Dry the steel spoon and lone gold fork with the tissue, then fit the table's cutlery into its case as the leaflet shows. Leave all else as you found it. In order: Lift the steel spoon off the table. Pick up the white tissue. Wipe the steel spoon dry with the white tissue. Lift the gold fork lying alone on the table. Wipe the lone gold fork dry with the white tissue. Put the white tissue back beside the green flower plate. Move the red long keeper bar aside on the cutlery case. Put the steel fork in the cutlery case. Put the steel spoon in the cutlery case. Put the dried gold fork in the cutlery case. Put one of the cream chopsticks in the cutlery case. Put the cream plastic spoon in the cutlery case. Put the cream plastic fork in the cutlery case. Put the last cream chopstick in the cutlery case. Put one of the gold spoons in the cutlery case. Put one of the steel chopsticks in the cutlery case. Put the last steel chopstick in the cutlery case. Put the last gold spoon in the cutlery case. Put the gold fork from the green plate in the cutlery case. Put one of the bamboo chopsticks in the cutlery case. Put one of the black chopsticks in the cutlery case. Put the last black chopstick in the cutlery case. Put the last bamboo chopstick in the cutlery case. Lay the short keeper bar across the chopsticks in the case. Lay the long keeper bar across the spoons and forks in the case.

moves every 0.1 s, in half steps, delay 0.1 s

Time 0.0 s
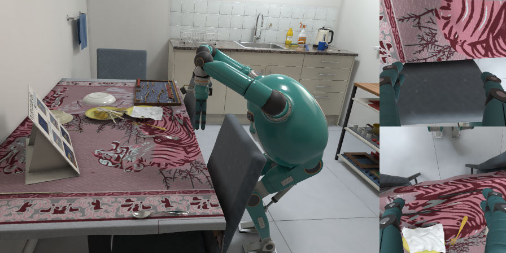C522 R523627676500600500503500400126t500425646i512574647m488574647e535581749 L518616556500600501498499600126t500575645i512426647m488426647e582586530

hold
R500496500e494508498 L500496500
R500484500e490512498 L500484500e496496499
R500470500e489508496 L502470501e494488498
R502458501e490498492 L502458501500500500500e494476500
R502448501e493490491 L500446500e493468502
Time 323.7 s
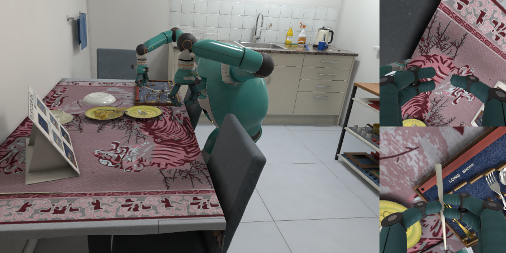C522 R434642766499600503557498582002t500489630i512509631m488508629e486561812 L501598544500600500421500438022t500520630i512482630m488482630e573557555

R536498618498584502500t500503499i500496498e587440512
R536498618498584502500
R536498622500584500500
R536498620500584500500
R536498618500584502500
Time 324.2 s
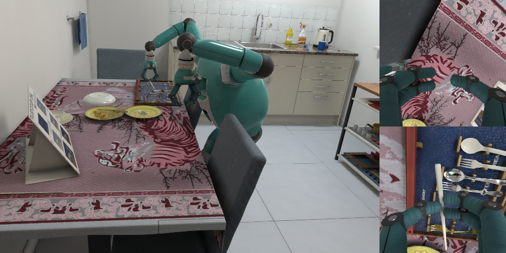C522 R444642797500600501598500517001t500490630i512508631m488508629e506547813 L501598544500600500421500438022t500520630i512482630m488482630e573558555

R536502618500586502500e540476495
R538508618500586502500e528488498
R536516618500584502500e514496501
R538526620502582500500
R538534620502584500500
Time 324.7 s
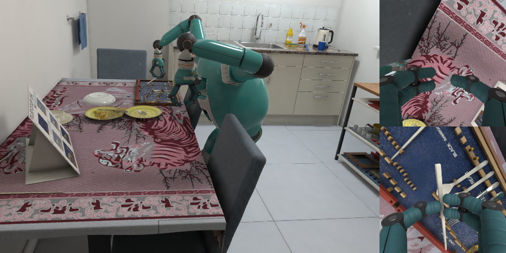C522 R454645829500600501581500441001t500490630i512508631m488508629e512544813 L501598544500600500421500438022t500520630i512482630m488482630e573558555

R538542616500582500500
R536544610500578502500
R531542600502570502500
R526534580502558500500
R520526563502544500500
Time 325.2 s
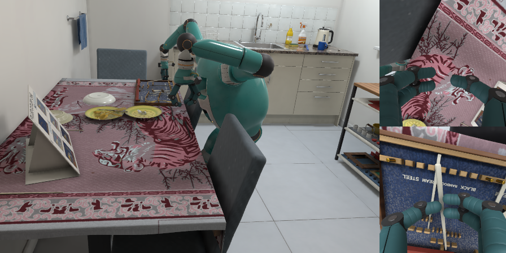C522 R461655854500600500530500405001t500490630i512508631m488508629e506550815 L501598544500600500421500438022t500520630i512482630m488482630e573558555

R513518541502530500500
R508510524500518500500
R505504512500508500500
hold
hold
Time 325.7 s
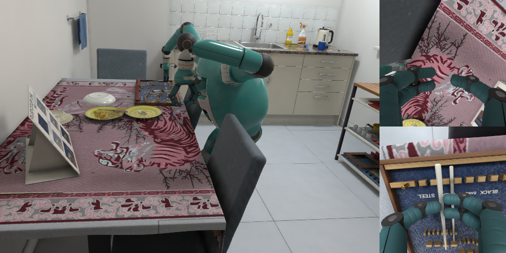C522 R464659862500600500510500401001t500490630i512508631m488508629e501555816 L501598544500600500421500438022t500520630i512482630m488482630e573558555

hold
R496514498500500504500
R492526499
R496530500
R500524502
R502518500500500498500
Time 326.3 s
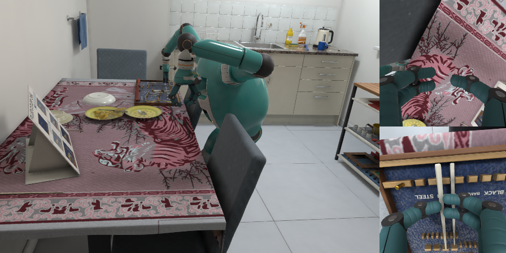C522 R463664862499600500510500401001t500490630i512508631m488508629e498558817 L501598544500600500421500438022t500520630i512482630m488482630e573558555

R502514500502500494500
R502510500502500494500
R500504500500500496500i500497498m500499500
Rt500501500i500499500
Rt500499500i500501500m500501500
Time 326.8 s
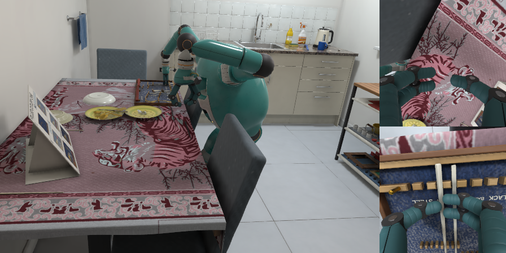C522 R463666862502600500510500401001t500490630i512508631m488508629e497560817 L501598544500600500421500438022t500520630i512482630m488482630e573558555

Rt500497500i500503500m500503500
Rt500496500i500504500m500504500
Rt500495500i500505500m500505500
Rm500503500
Rt500498500i500503500m500502501
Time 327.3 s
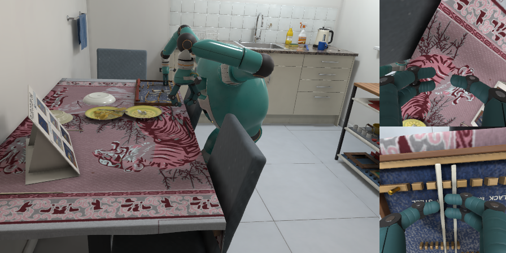C522 R463666862502600500510500401008t500486630i512512631m488511629e496560817 L501598544500600500421500438022t500520630i512482630m488482630e573558555

R500498500m500501501
R500494500m500501501
R500492500m500501501
hold
R500498500
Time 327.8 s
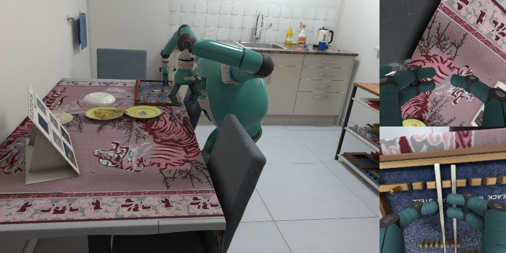C522 R463665862502600500510500401013t500484630i512514631m488513630e497559816 L501598544500600500421500438022t500520630i512482630m488482630e573558555

Rm500501500
hold
Rt500505499i500495499m500496500
Rt500506499i500494499m500495500
R500502500m500495500
Rt500504500i500495500m500495500
Rt500498500i500495500m500495500
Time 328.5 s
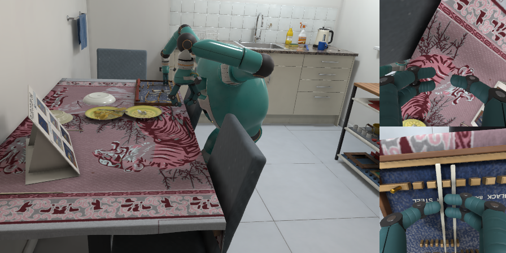C522 R463665862502600500510500401004t500489629i512510630m488510631e497559816 L501598544500600500421500438022t500520630i512482630m488482630e573558555

R498500498t500498500i500495500m500495500
R494500498t500500499i500500499m500500499
Rt500505498i500499498m500498498
R498502500
R500504500i500498499
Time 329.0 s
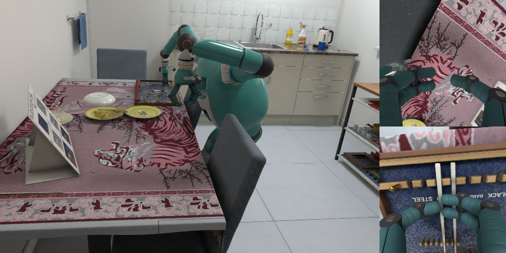C522 R462665862502600500510500401000t500489629i512506630m488506630e496560816 L501598544500600500421500438022t500520630i512482630m488482630e573558555

R502506500
hold
Rt500503499i500498499m500498499
Rt500501500i500499500m500499500
Rt500499500i500501500m500501500
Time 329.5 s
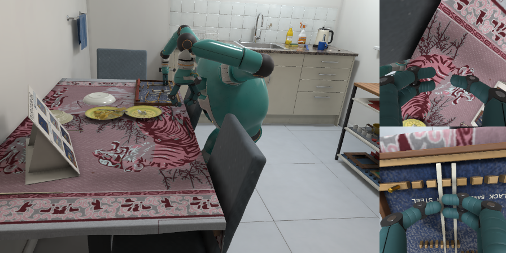C522 R463666862502600500510500401000t500489630i512506630m488507630e496560817 L501598544500600500421500438022t500520630i512482630m488482630e573558555

Rt500498500i500503500m500502500
Rt500496500i500504500m500504500
Rt500496500i500506500m500507500
Ri500505500
hold
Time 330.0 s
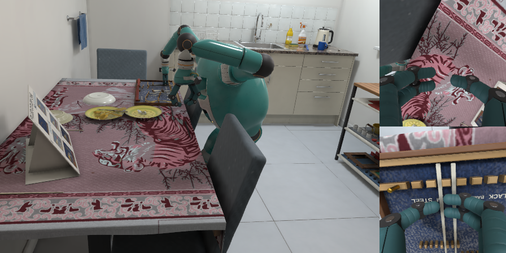C522 R463666862502600500510500401009t500485630i512511630m488511630e496560816 L501598544500600500421500438022t500520630i512482630m488482630e573558555

hold
hold
hold
R500496500i500501500
R500494500
R500494500
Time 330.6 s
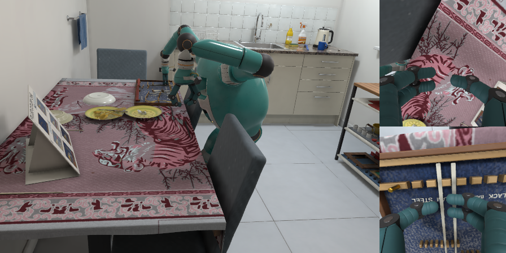C522 R463665862502600500510500401013t500485630i512514630m488514630e496560816 L501598544500600500421500438022t500520630i512482630m488482630e573558555

hold
hold
hold
R498474498
R495450490500498500500e534472500
R483440451500480500500
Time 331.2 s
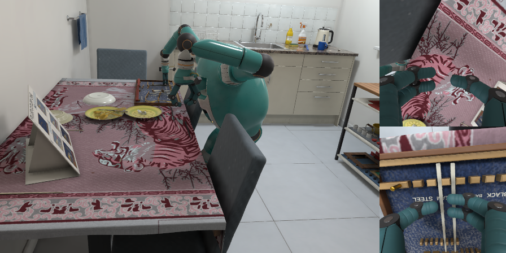C522 R462661862502600500510500401013t500484630i512514630m488514630e500556816 L501598544500600500421500438022t500520630i512482630m488482630e573558555

R464446406498462500500t500498500i500502500m500502500
R454452381500450498500
R451462373500448498500
R451470369498446498500
R449476367498446498500
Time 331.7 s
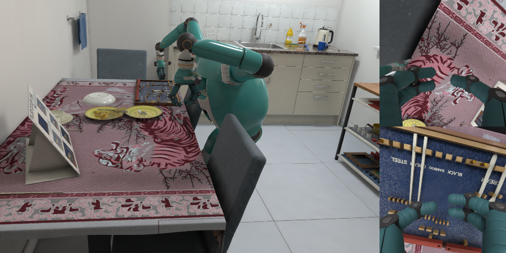C522 R453648835503600502547500412016t500483630i512516630m488516630e507546813 L501598544500600500421500438022t500520630i512482630m488482630e573558555

R451486367498446498500e486508501
R451494365498446498500e472522506
R449498365498444498500e458532505
R449502365498444498500
R451504365498446496500
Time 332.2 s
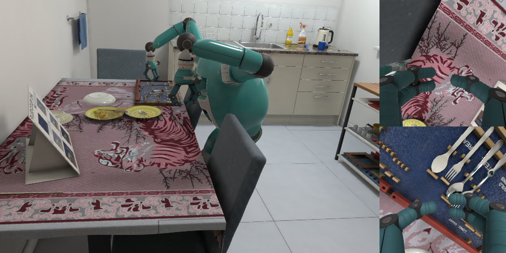C522 R441645803503600503582499443017t500483630i512516630m488516630e502549813 L501598544500600500421500438022t500520630i512482630m488482630e573558555

R451502365498446496500
R451502365498446498500
R451502365498446498500
R451504365498446496500e401576457
R453504365500446496500e400574439
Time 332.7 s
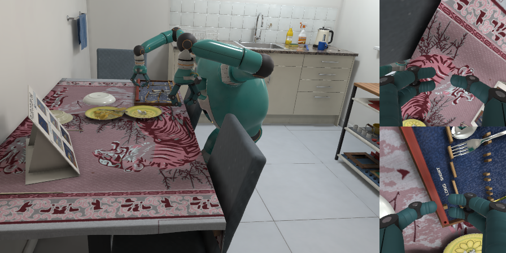C522 R426646764504600504600496495017t500483630i512516630m488516630e475571808 L501598544500600500421500438022t500520630i512482630m488482630e573558555

R451502365500444498500
R453504367498446496500
R453504365498446496500
R453510365500444496500
R453516367500444498500
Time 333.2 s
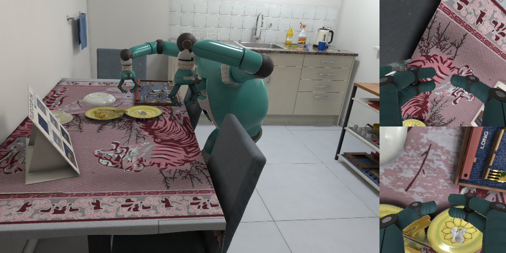C522 R413646728505600506589493545017t500483630i512516630m488516630e451587783 L501598544500600500421500438022t500520630i512482630m488482630e573558555

R453522367498446498500
R455526371498448496500
R460528380498450496500
R465526398498456498500
R471520422500466500500
